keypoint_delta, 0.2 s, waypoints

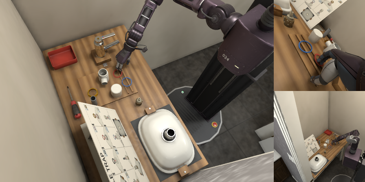R -17 983 638, 0 100 0, -69 0 -73, 45, tips 13 10 104, 20 68 105, 5 68 105, -8 34 55, -18 33 50. Camera 1021, 5 90 44, 100 -6 0

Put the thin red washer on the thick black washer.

R498494500498501496504501502t500500500i500500500m500500501r500499500l500500500
